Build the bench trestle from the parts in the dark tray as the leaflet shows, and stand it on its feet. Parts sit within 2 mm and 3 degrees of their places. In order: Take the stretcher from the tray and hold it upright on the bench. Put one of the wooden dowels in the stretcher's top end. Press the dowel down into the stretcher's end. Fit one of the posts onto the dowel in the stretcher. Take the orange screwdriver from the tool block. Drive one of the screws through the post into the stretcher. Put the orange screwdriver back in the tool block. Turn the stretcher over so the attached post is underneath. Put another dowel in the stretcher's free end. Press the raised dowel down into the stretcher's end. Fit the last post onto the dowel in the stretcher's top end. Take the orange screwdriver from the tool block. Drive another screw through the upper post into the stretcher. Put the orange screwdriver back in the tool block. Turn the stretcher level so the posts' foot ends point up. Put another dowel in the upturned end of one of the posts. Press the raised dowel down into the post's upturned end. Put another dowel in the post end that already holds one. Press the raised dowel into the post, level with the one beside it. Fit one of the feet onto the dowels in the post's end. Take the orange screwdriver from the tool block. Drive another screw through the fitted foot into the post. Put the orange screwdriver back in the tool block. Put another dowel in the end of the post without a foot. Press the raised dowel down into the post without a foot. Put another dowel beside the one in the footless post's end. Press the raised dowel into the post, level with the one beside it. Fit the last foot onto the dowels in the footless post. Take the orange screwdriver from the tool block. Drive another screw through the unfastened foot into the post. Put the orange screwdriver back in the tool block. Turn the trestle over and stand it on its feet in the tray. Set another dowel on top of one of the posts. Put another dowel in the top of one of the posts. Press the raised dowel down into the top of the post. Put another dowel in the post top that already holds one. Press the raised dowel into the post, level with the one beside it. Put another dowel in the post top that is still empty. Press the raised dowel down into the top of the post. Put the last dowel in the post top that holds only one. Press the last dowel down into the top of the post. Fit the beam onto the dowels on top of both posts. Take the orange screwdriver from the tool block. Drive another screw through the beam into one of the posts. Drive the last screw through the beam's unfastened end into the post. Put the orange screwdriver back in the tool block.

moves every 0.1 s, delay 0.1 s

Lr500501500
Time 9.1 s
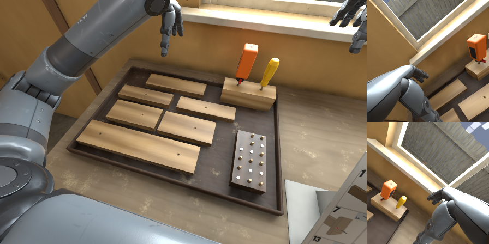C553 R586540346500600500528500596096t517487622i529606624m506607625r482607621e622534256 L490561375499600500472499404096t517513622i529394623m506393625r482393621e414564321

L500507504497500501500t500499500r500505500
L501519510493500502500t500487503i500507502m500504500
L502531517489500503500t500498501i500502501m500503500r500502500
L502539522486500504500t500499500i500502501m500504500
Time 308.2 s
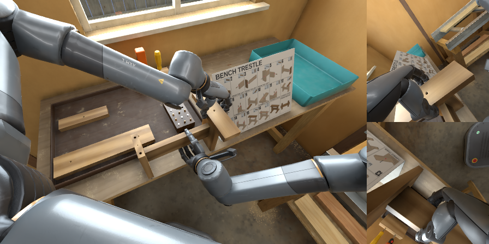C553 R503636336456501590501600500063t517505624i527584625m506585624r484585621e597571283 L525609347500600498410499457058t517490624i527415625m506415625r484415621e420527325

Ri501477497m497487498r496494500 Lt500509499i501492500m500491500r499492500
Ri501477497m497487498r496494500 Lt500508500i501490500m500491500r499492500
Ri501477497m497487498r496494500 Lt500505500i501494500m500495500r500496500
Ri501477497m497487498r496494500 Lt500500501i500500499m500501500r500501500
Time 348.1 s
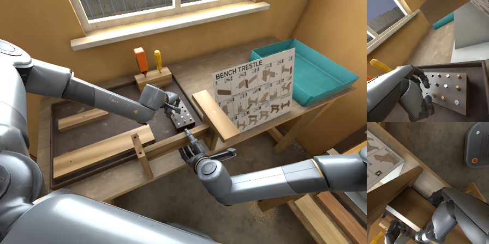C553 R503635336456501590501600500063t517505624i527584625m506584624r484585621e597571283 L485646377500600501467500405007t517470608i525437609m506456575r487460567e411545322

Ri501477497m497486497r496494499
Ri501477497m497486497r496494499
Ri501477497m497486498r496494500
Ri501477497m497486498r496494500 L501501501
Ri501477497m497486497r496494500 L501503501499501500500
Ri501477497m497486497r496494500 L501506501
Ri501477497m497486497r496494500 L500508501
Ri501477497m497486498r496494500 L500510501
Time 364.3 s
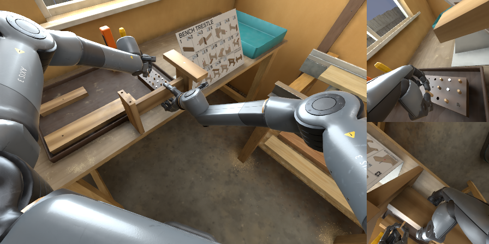C553 R480627391435502576502600499063t517508624i527587625m506588624r484588621e566559300 L453631426500600499494499400000t517464607i525445608m506455563r487458557e423539328

Ri501473497m497483497r496493500 L495478480501505500500
Ri501474497m497483497r496493500 L492467470502507500500
Ri501474497m497483497r496493500 L491462463501509499500
Ri501474497m497483497r496493500 L491460461501510499500
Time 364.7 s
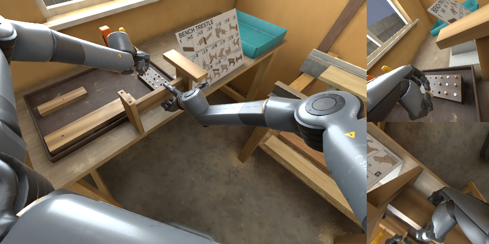C553 R480627390435502576502600499063t517508624i527587625m506587624r484588621e566559300 L451621416500600502486502401000t517464607i525445608m506455563r487458557e413531322

Ri501473497m497483497r496493500 L492461461501510500500
Ri501473497m497483497r496493500 L492461460501510500500
Ri501474497m497483497r496493500 L491463459500510499500
Ri501474497m497483497r496493500 L490469456500510499500
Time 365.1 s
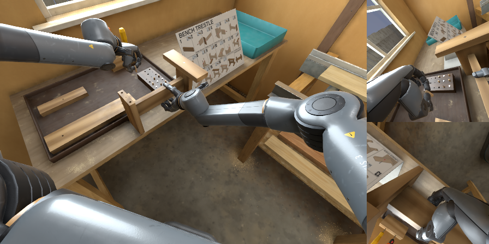C553 R480627390435502576502600499063t517508624i527587625m506587624r484588621e566559300 L447603400502600504472505404000t517464607i525445608m506455563r487458557e397522306

Ri501473497m497483497r496493500 L489478452501510500500
Ri501473497m497483497r496493500 L489493449501511500500
Ri501474497m497483497r496493500 L490506450500511500500
Ri501473497m497483497r496493500 L492511461500508500500
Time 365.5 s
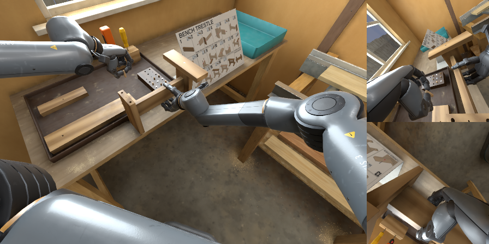C553 R481627391435502576502600499063t517508624i527587625m506587624r484588621e566559300 L443596379503600506457507410000t517464607i525445608m506455563r487458557e385523285

Ri501473497m497483497r496493500 L495509475500505500500
Ri501473497m497483497r496493500 L497506487
Ri501473497m497483497r496493500 L499503494
Ri501473497m497483497r496493500 L500502498
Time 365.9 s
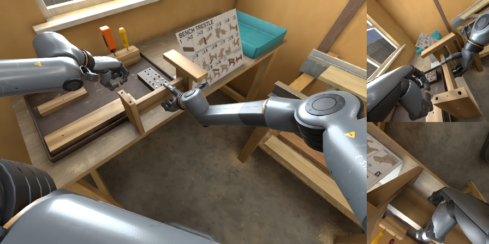C553 R481627391435502576502600499063t517508624i527587625m506587624r484588621e566559300 L441599370504600507452508413000t517464607i525445608m506455563r487458557e381526274

Ri501474497m497483497r496493500
Ri501473497m497483497r496493500
Ri501473497m497483497r496493500
Ri501473497m497483497r496493500
Ri501473497m497483497r496493500
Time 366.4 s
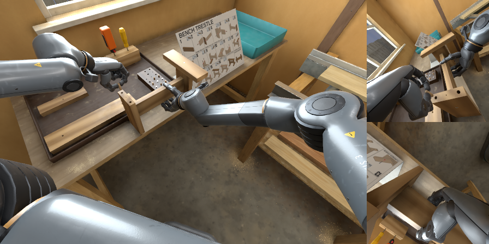C553 R480627390435502576502600499063t517508624i527587625m506587624r484588621e566559300 L441600369504600506452507413000t517464607i525445608m506455563r487458557e381526274

Ri501473497m497483497r496493500
Ri501473497m497483497r496493500
Ri501473497m497483497r496493500 L500499499
Ri501473497m497483497r496493500 L501499499
Ri501474497m497483497r496493500
Ri501473497m497483497r496493500
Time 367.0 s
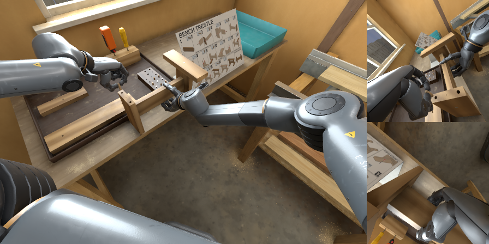C553 R480627390435502576502600499063t517508624i527587625m506587624r484588621e566559300 L441600369504600506452507413000t517464607i525445608m506455563r487458557e381526273

Ri501473497m497483497r496493500
Ri501473497m497483497r496493500
Rt504549487i501473497m497483497r496493500 L500501500
Ri501473497m497483497r496493500 L501504499
Ri501473497m497483497r496493500 L501506498500501501500
Ri501473497m497483497r496493500 L500505499
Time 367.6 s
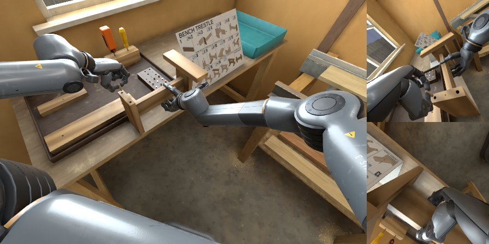C553 R480627390435502576502600499063t517508624i527587625m506587624r484588621e566559300 L442601368503600506452507413000t517464607i525445608m506455563r487458557e381526274

Ri501474497m497483497r496493500 L500504500
Ri501474497m497483497r496493500 L500504500
Ri501474497m497483497r496493500 L500503500
Ri501473497m497483497r496493500 L500503500
